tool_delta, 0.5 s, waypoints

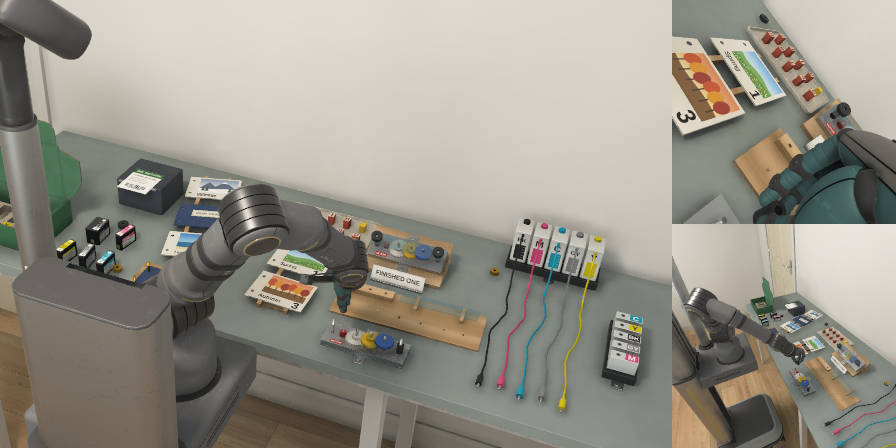R 88 1080 1303, 1 100 0, 14 0 99, 5, tips 12 30 104, 20 46 106, 5 50 105. Base. Camera 1166, 4 56 83, 100 -7 0

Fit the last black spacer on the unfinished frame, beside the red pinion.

R515492508499501492495t503509497i499495498m500496498 B500500500
